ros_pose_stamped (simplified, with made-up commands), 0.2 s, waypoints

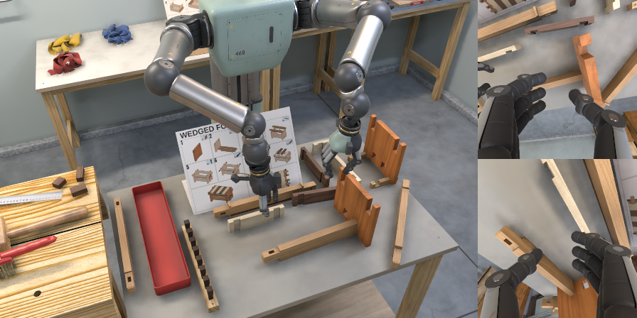R 598 -135 989, 3 15 -99, -88 47 4, 41, tips 0 -30 145, 23 28 147, 0 29 147, -23 29 147. L 631 82 1099, -2 -8 -100, 34 93 -9, 32, tips 0 26 145, 23 -24 146, 0 -24 146, -23 -24 146. Base. Camera 1476 -503 1995, -72 23 -65, 33 94 -3
right_pose: {position: {x: 0.5977, y: -0.1352, z: 0.9891}, orientation: {x: -0.514, y: 0.855, z: 0.055, w: 0.053}}
right_gripper: {position: 0.0415}
right_thumb: {thumb_x: 0.0000, thumb_y: -0.0304, thumb_z: 0.1453}
right_index: {index_x: 0.0230, index_y: 0.0282, index_z: 0.1471}
right_middle: {middle_x: 0.0000, middle_y: 0.0288, middle_z: 0.1468}
right_ring: {ring_x: -0.0230, ring_y: 0.0287, ring_z: 0.1468}
left_pose: {position: {x: 0.6310, y: 0.0824, z: 1.0987}, orientation: {x: -0.176, y: -0.984, z: 0.043, w: 0.004}}
left_gripper: {position: 0.0324}
left_thumb: {thumb_x: 0.0000, thumb_y: 0.0257, thumb_z: 0.1452}
left_index: {index_x: 0.0230, index_y: -0.0240, index_z: 0.1463}
left_middle: {middle_x: 0.0000, middle_y: -0.0244, middle_z: 0.1463}
left_ring: {ring_x: -0.0230, ring_y: -0.0239, ring_z: 0.1461}
base: {forward: 0.0000, left: 0.0000, turn_left: 0.000}

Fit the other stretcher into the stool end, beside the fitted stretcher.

right_pose: {position: {x: 0.5875, y: -0.1942, z: 0.9981}, orientation: {x: -0.457, y: 0.888, z: 0.035, w: 0.036}}
right_gripper: {position: 0.0420}
right_thumb: {thumb_x: 0.0000, thumb_y: -0.0310, thumb_z: 0.1452}
right_index: {index_x: 0.0230, index_y: 0.0286, index_z: 0.1470}
right_middle: {middle_x: 0.0000, middle_y: 0.0292, middle_z: 0.1467}
right_ring: {ring_x: -0.0230, ring_y: 0.0292, ring_z: 0.1468}
left_pose: {position: {x: 0.6312, y: 0.0821, z: 1.0986}, orientation: {x: -0.175, y: -0.984, z: 0.042, w: 0.005}}
left_gripper: {position: 0.0321}
left_thumb: {thumb_x: 0.0000, thumb_y: 0.0256, thumb_z: 0.1453}
left_index: {index_x: 0.0230, index_y: -0.0244, index_z: 0.1471}
left_middle: {middle_x: 0.0000, middle_y: -0.0239, middle_z: 0.1464}
left_ring: {ring_x: -0.0230, ring_y: -0.0233, ring_z: 0.1460}
base: {forward: 0.0000, left: -0.0001, turn_left: 0.000}
